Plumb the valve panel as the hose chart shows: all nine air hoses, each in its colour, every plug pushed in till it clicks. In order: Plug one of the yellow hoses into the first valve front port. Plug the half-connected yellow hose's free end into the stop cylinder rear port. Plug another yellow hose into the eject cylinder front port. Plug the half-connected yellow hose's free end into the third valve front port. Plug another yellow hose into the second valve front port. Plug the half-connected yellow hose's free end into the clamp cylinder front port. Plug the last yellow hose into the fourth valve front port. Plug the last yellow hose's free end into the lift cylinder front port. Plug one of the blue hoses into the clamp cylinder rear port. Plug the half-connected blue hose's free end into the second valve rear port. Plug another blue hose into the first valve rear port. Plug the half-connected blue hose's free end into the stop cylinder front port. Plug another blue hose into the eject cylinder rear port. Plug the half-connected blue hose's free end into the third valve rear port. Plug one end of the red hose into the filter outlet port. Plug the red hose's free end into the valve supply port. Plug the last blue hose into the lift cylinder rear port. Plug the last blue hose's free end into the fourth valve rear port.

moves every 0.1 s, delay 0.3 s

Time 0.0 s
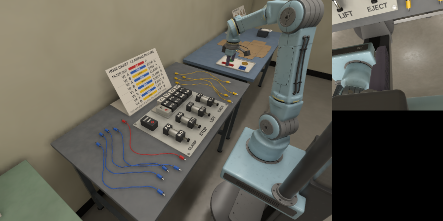C541 R581618485499600500559501581072e605539412

hold
B500496500
B500484500
B500469500
B500456500
B500448500
B500445500
B500449500
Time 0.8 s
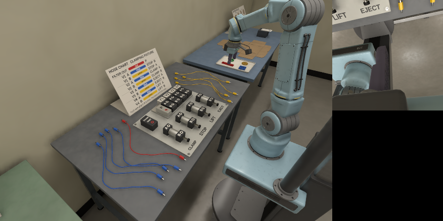C541 R586618493500600500559500581072e609539418

B500457500
B500470499
B500484499
hold
hold
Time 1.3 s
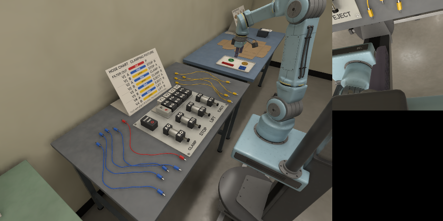C541 R602618515499600500559501581072e625539440

hold
hold
hold
R499499500500500500460
R497497498499499500460
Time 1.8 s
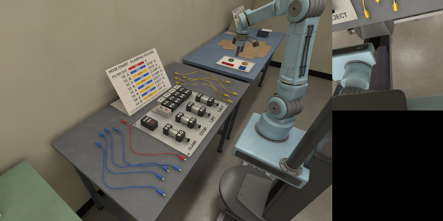C541 R603618516499600500559501581072e627539443

R492496495498498500460
R483503492495496498465
R477514490492495495500
R479533490489496489500
R486547492489497483500
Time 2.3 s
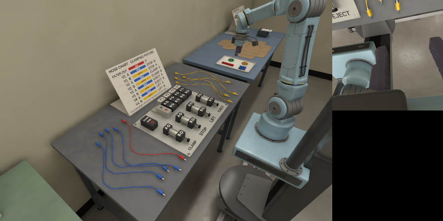C541 R601617515500600498557502582041e627539443

R491556494488499479500
R494558494488500478500
R496557494489500478500
R497557494489500478500
R497553494490501481500
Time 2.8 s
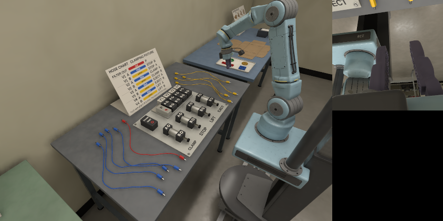C541 R592640510528593477554505584026e614547459

R497548495492501484500
R498534497495501490500
R499521499498501495500
R501509500
R500503500
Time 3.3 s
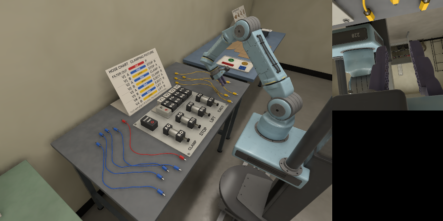C541 R591666507556574462555501583026e592568479

hold
hold
R503505499498500498500
R507511498495500495500
R510518498493501491500
R513523498493501489500
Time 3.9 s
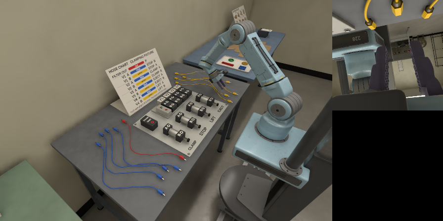C541 R591672507559571460556500583026e589573482

R511523498494500491500
R507519498496500494500
R504513498498500497500
R502509499499500498500
R501504500
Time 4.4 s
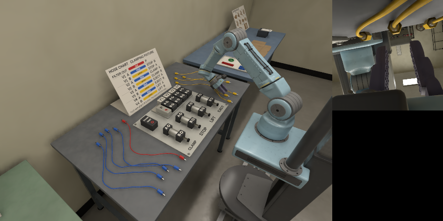C541 R595681506567558453557500582026e584585489

hold
hold
hold
R500500500500500500474
hold
hold
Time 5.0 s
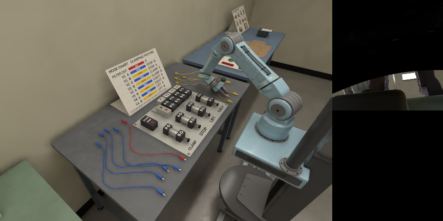C541 R597686505570553451557500582026e582590491

hold
hold
hold
hold
hold
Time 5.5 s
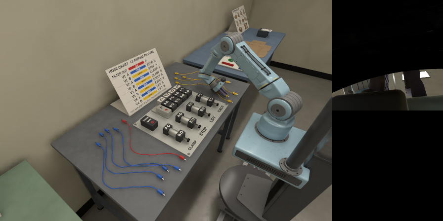C541 R597686505570553451557500582015e582590491

R500493500
R501484500500499500500
R505468499503498503500
R509455499506498506500
R515449498510498510500
R519450498513497513500e534441459
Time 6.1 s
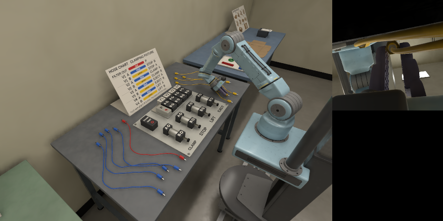C541 R597683505570553452557500582015e583587489

R520449498513495515500
R519449497511494517500
R514451496508494517500
R502455490505495516500
R482466485503494514500
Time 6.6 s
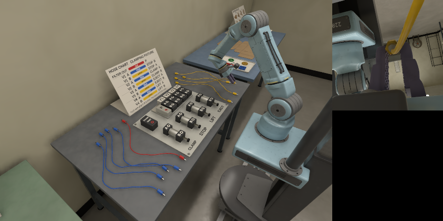C541 R604659505561571466553496585015e599558471

R459485481502492513500
R442501480502491513500
R436510481503491514500
R435512482504491516500
R435513481504492517500
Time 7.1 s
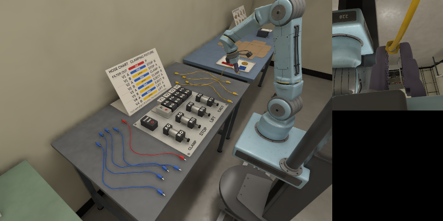C541 R600637498538591482542500591015e615543450

R433514480505492518500
R433514480505493519500
R433513479506494521500
R434513479506495523500
R435512478506496523500
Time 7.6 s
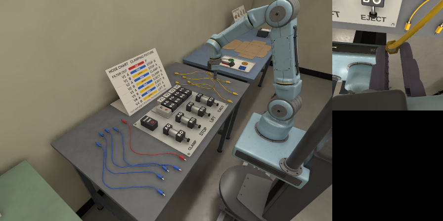C541 R565643488512599494526503597015e608544447

R434513478507497523500
R436515477507497523500
R439519478506496522500
R449525482504496518500
R465532487502497512500
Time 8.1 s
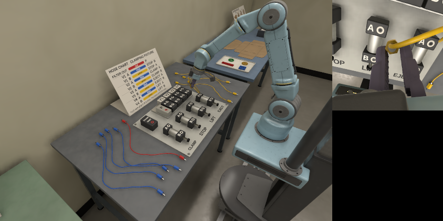C541 R529649476473596505516500599015e599547447

R480532493501499506500
R492524498501499502500
R499514500
R501506500
hold
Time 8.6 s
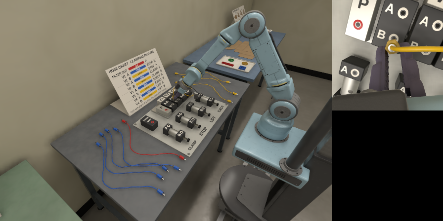C541 R506663467448585508510497599015e584557451

hold
hold
R500503501499501499500
R500506502
R500508502
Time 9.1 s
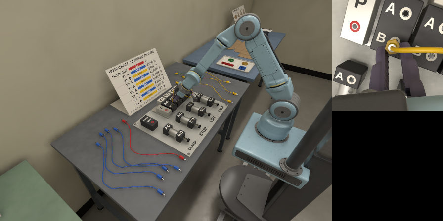C541 R506667467448585509510496599015e582558452

R501509502
R501508501
R500506500
hold
hold
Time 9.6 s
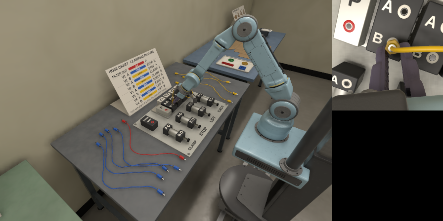C541 R506670468448585508510497599015e580560454

hold
R501507500
R501512500
R500514500
R500515500499500499500
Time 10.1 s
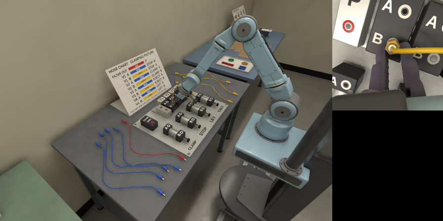C541 R506671468448585508511497599015e579561454

R500514501
hold
R501506500
R501503500
R501502500
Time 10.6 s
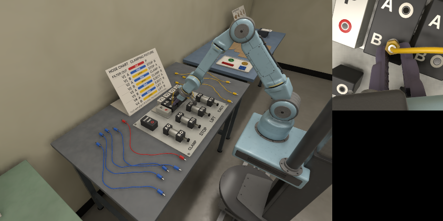C541 R506673468446584508510496599015e578563456

hold
hold
R500502499500500499511
R500501498
hold
hold
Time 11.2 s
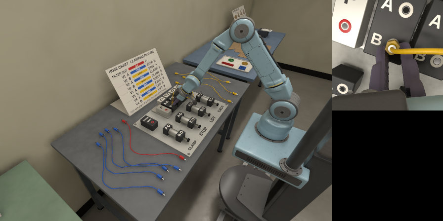C541 R506673468447585508510497599015e578562456

hold
hold
hold
R503494499
R507486499
R513471497
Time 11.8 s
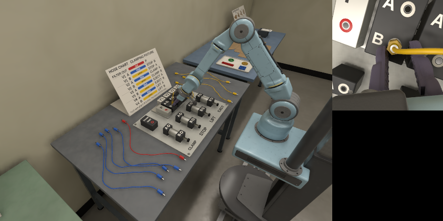C541 R506674467448585508510497599026e578562455

R517458497500499499500
R516452501500496497500
R511454508499493494500
R508467519500487490500
R509481529501482487500
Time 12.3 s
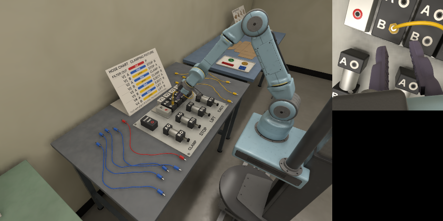C541 R512659466449586508509497600026e587554451

R510496536502479485500
R511503539503477484500
R511507541505477484500
R511509543506477485500
R513510545508478485500
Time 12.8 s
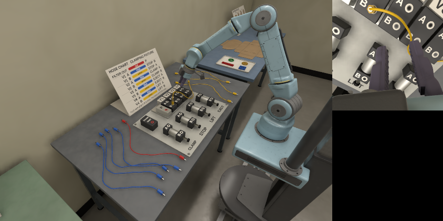C541 R517647480468595497478496597026e598552458

R514510548509479485500
R514509550511479484500
R515509553512480484500
R515508554514480485500
R515507555515479487500
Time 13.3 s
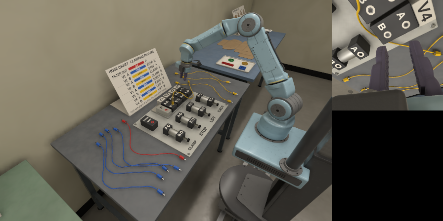C541 R524652504497600503439496579026e592562470

R513506551515479489500
R511506549516478490500
R508505546517477492500
R507505543516476494500
R506506542516475495500
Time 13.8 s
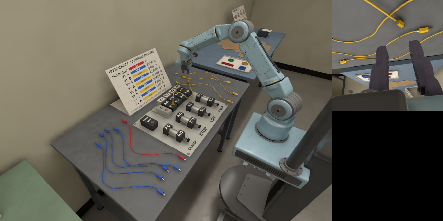C541 R532656534515594531413498548026e585571476

R504506540516476497500
R503509536515477499500
R503512531513478500500
R501514521508484501500
R500512510504490501500
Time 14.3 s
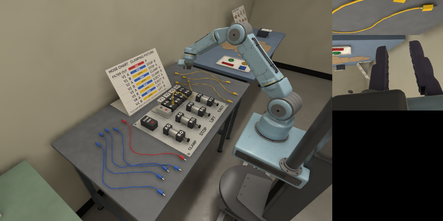C541 R536659557503578563400500506026e585574479

R500507503
hold
hold
hold
hold
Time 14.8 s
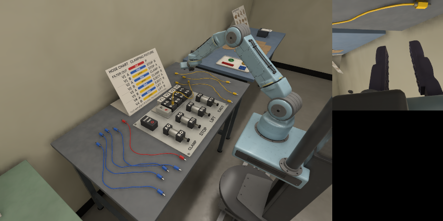C541 R537665565489571570401500485026e584577481

hold
R499500499
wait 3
R501496498
R503491493501501500500
R508489480501503500500
R513491467500505500500
